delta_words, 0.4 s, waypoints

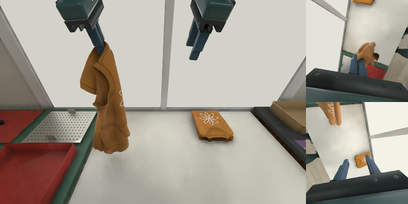R 104 86 371, -9 93 35, 1 -35 94, 50. L -134 88 371, 8 94 34, 0 34 -94, 3. Base. Head 0 35. Camera 1357, 0 57 82, 100 0 0

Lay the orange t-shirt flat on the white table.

R right 18 up 14 near 7 tipnear 1 ccw 1 tipleft 6 L right 4 up 3 near 2 ccw 2 tipright 2 close 2 B500500500
